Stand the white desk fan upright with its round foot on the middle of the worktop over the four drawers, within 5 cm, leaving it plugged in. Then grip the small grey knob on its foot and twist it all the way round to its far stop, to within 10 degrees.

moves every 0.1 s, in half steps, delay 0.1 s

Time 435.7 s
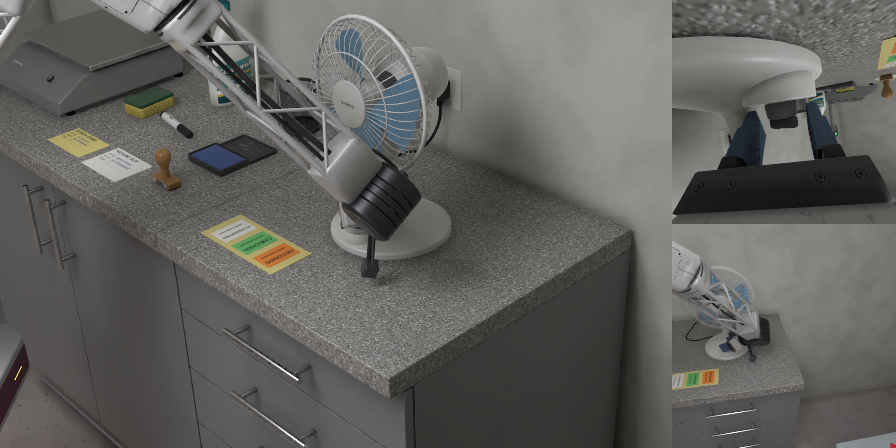C530 R502736669484555582402500480048e400598630

hold
R500500500500500500460
R500500500500498500460
R500500500500500500460
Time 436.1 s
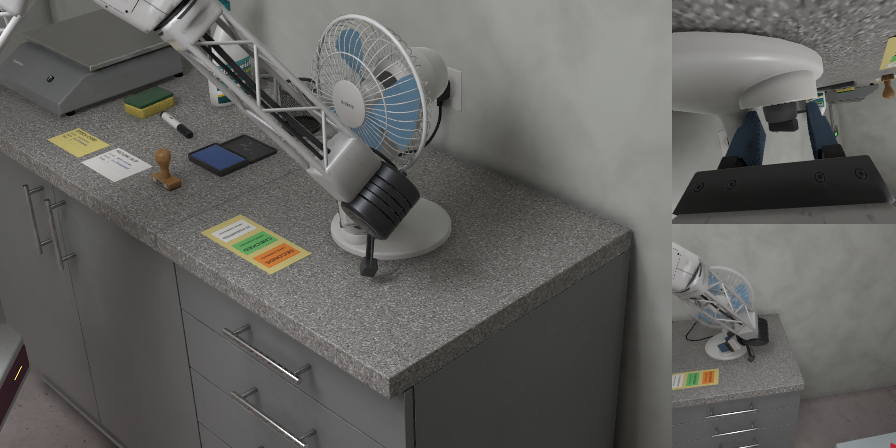C530 R502736670483555582402500480045e400598631

R502500499500500500462
hold
hold
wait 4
R502500499500508500500
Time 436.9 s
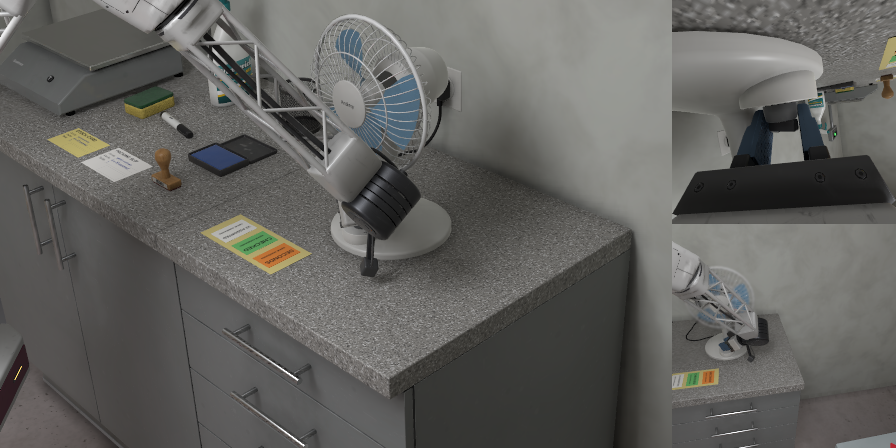C530 R502736670483555582402500480031e400598631

R502500499500518500500
R504500500500530500500
R504500500500540500500
R506500499500546500500
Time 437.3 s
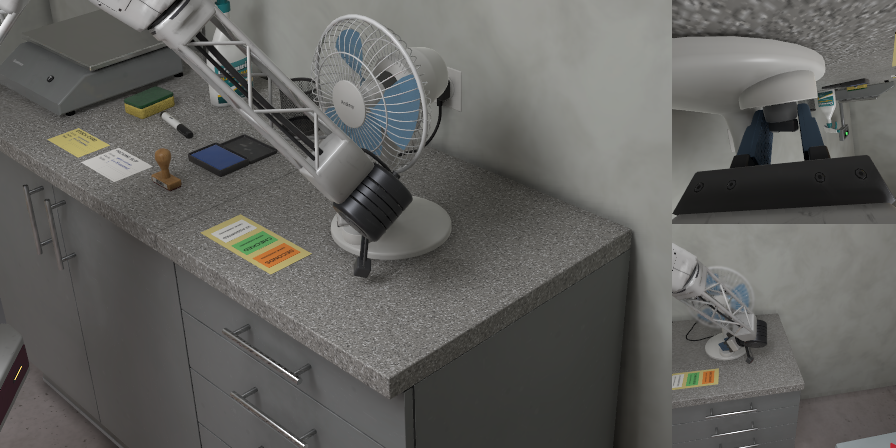C530 R502736670496554584400500495031e395595630

R504500498500546500500
R504500498500546500500
R503500496500548500500
R503500496500548500500
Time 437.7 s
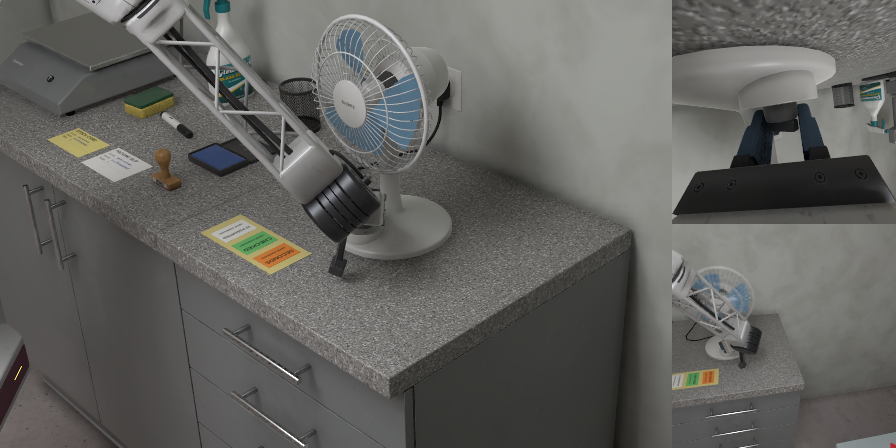C530 R504736670521554581403500525031e390592631

R501500497498546501500
R501500497498546501500
R501498497500546500500
R503498496500548500500
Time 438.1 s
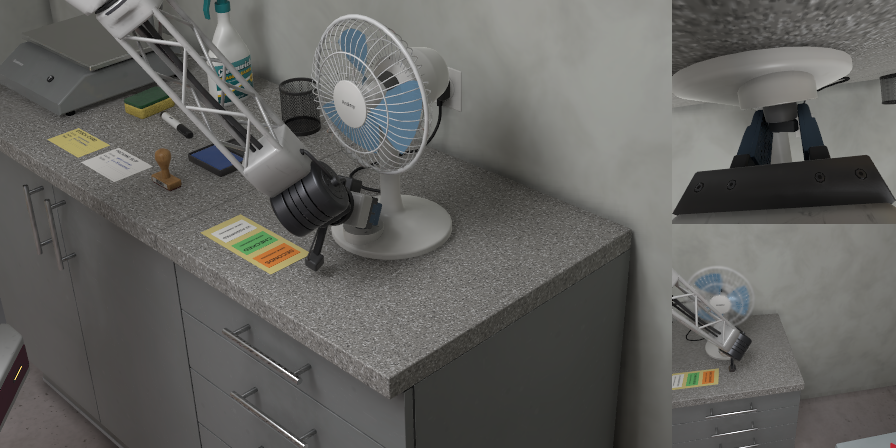C530 R505736670547554569417500556031e382588633

R501498497500548500500
R501498497500546500500
R501498497500546500500
R501498497500544500500
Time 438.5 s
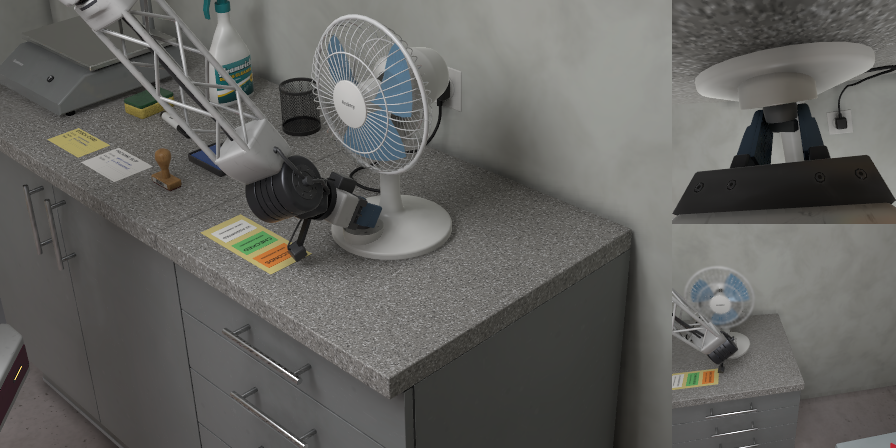C530 R506736669568554550441500581031e376586637

R499498498500540500500
R499498498500536500500e473506517
R499498498501534502500
R499498498501532502500
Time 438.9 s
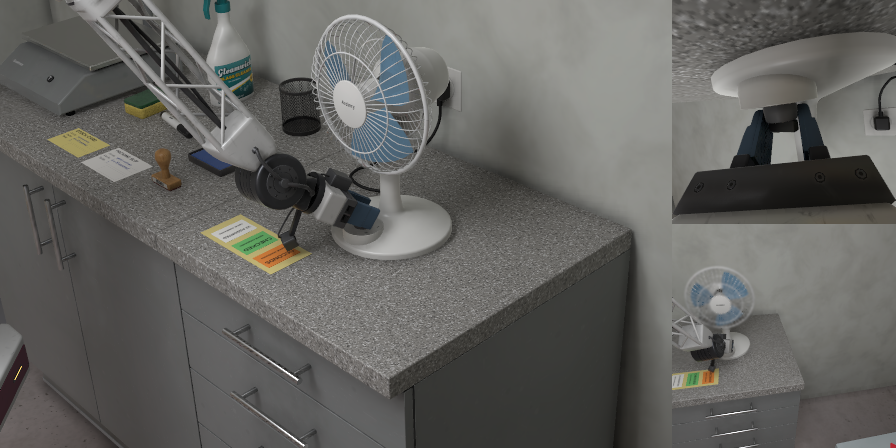C530 R506736667580554527467501595031e370586641

R499498498502532499500
R500498500502532499500
R500498500502532499500e510490520
R498498501500532500500e515488522
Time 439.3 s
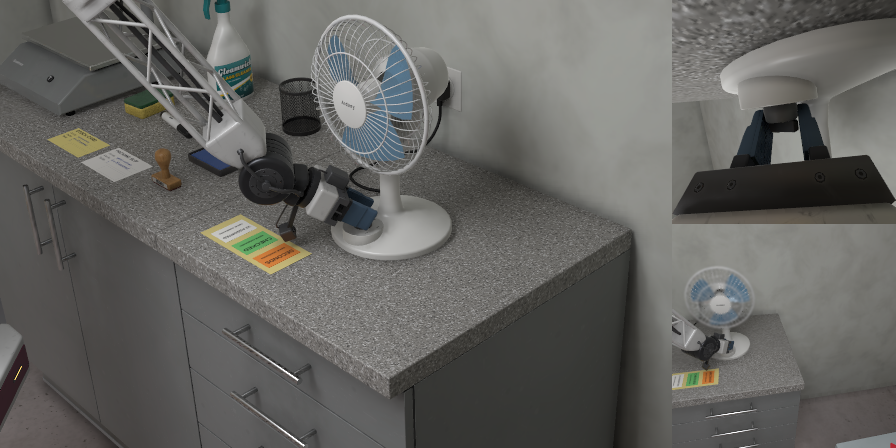C530 R506736667584554508491500600031e368587644

R500498500500536500500
R500498500502538499500
R502498499502540499500
R502498499502538499500
